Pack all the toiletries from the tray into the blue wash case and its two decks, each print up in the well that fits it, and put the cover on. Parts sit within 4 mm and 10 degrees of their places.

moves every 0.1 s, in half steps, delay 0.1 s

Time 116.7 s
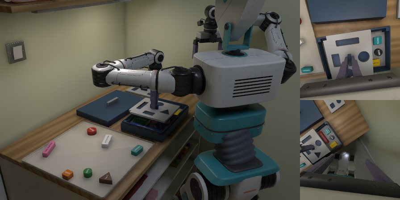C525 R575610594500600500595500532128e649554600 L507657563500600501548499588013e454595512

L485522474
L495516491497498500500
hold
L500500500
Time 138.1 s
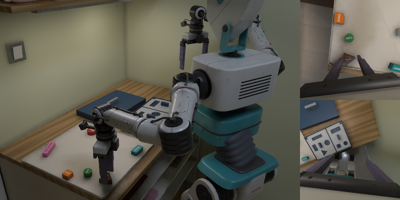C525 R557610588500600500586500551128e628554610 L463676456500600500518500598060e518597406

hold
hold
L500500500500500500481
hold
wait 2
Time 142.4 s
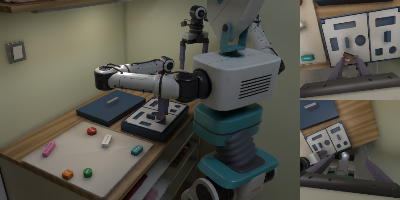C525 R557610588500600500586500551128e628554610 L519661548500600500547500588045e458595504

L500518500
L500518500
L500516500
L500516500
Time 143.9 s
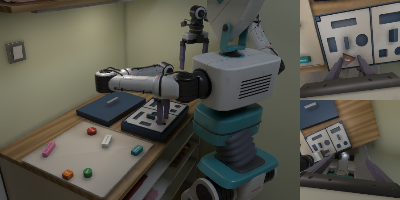C525 R557610588500600500586500551128e628554610 L519668548500600500548500588059e458599504

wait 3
L500486500
L497472500
L492458499500498500500
L478450497
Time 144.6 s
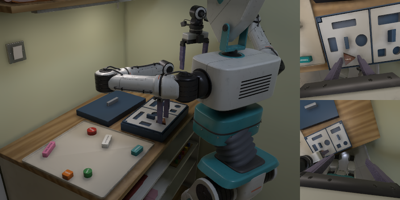C525 R557610588500600500586500551128e628554610 L519663548500600500548500588059e458596503

L447462493500496500500
L417482488500494500500
L403494486500494500500
L401498486498494501500
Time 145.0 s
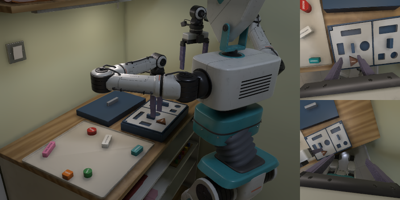C525 R557610588500600500586500551128e628554610 L505656546500600500545500590059e455594487

L399500487498494501500e499496427
L399502487500494500500e503496435
L399502487501494502500e504500444
L401500486500494503500e507502454
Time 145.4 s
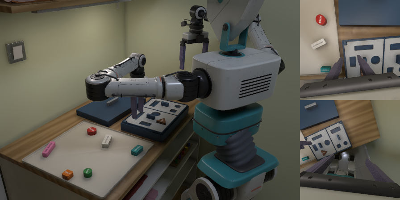C525 R557610588500600500586500551128e628554610 L485656544501600499541500591059e455594475

L401498486500494503500e506500465
L399500487501494502500e506498472
L399502487501494502500
L401506486498494501500
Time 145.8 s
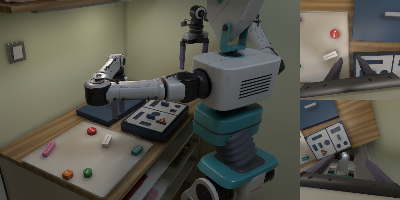C525 R557610588500600500586500551128e628554610 L460656541501600500536500593059e457594466

L402514488498494501500
L407526488501494502500
L423542489
L443554491500496503500
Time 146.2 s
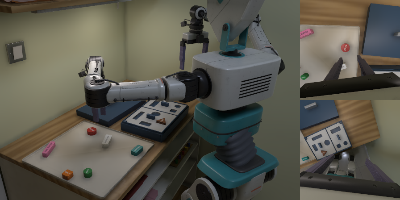C525 R557610588500600500586500551128e628554610 L441660539501600500532500595059e457595465

L468548497500496503500
L487532500
L498516501
hold
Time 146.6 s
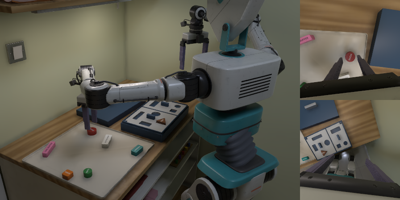C525 R557610588500600500586500551128e628554610 L432670537500600499530500595059e457597467

hold
hold
L500510500500498500500
L502522499
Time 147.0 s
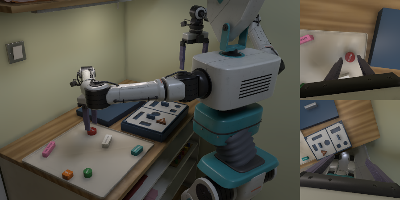C525 R557610588500600500586500551128e628554610 L433670538500600500530500595059e457597467

L502528499500498500500
L502526499
L500518500
L500510500
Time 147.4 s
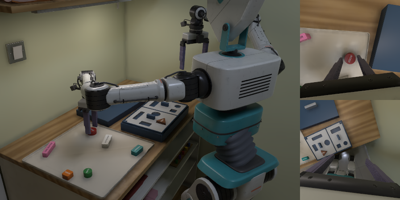C525 R557610588500600500586500551128e628554610 L433676537500600500529500596059e457599467

hold
L500500500
hold
hold
L500500500500500500482
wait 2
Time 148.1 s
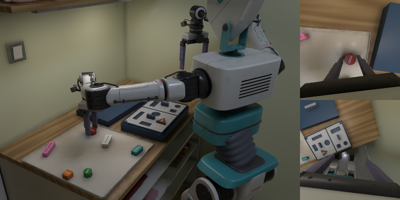C525 R557610588500600500586500551128e628554610 L433677537500600500529500596059e457599467

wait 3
L500500500500500500495
hold
hold
L500486500500500500504
L503468500500498500500
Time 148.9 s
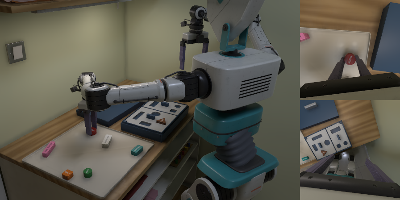C525 R557610588500600500586500551128e628554610 L433677537500600500529500596045e457598467

L513444507500488500500
L530428512500480500500e499480498
L554430521500476500500e497478502
L576444530500474500500
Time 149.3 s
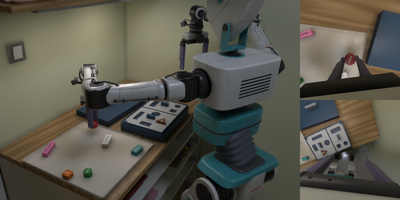C525 R557610588500600500586500551128e628554610 L436665539500600500521500598045e457596466

L589462537499474498500
L595476540499472498500
L597488541500472497500
L597494541502472499500
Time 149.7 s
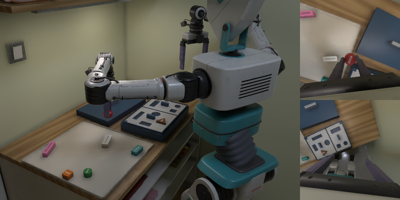C525 R557610588500600500586500551128e628554610 L455656546499600500500500600045e456594471

L599498540500472500500e494496555
Re503498500 L599500540499474498500e498492562
L597500541500474497500
L597500541502472499500
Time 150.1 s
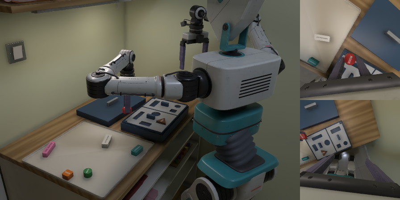C525 R557610588500600500586500551128e628554610 L477655555499600500480500598045e455593484

L600500541502472499500
L597502541500472497500
L589510537499474498500e521496580
L577520531500476500500
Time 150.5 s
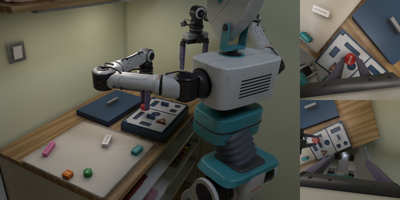C525 R557610588500600500586500551128e628554610 L499655564500600500459500591045e458594501

L550524522502482499500
L522526508502490499500
L507516502
hold
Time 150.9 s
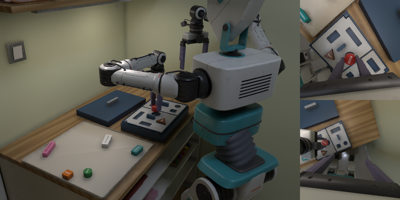C525 R557610588500600500586500551128e628554610 L511661568500600500447500585045e461595512

L500500500500500500500
hold
L497502500
L497506500
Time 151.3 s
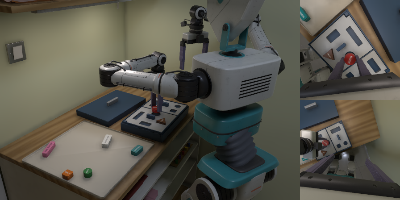C525 R557610588500600500586500551128e628554610 L511661568500600500447500585045e461595512

L499512498
L499516498
L499518498
L500516500
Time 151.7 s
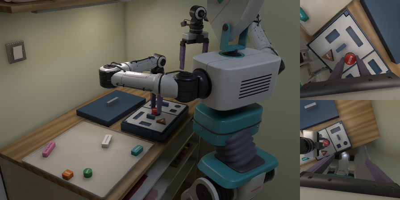C525 R557610588500600500586500551128e628554610 L511665568500600500447500585045e461597512

L500514500
L500512500
L500510500
hold
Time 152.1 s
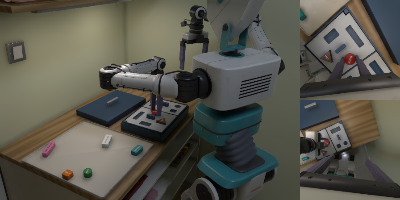C525 R557610588500600500586500551128e628554610 L511667568500600500447500585045e461598512

hold
hold
L500500500500498500510
L500500500500498500509
hold
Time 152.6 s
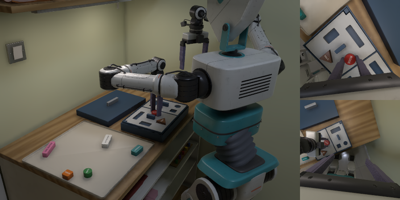C525 R557610588500600500586500551128e628554610 L511667568500600500446500584045e461598512

hold
hold
hold
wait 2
R499496511 L500488500
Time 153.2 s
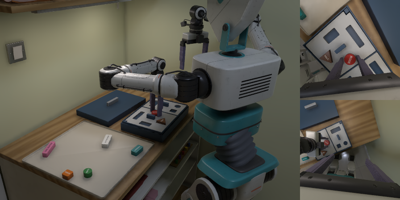C525 R557610588500600500586500551128e628554610 L511667568500600500446500584054e461598512

R494492528 L499472498
R488486550 L493456491
R483480569 L486450478499502498500
R481476583 L469462450
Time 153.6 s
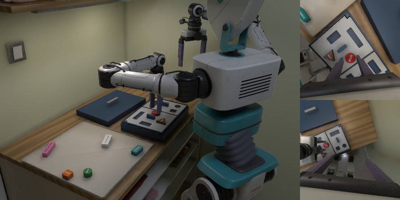C525 R555607597500600500586500551128e628555610 L510660566500600500447500585054e461596511

R479474590 L454482424500502500500
R477472594e472498494 L445494413500504500500
R477472594e466496489 L446500410
R480474589 L446502410
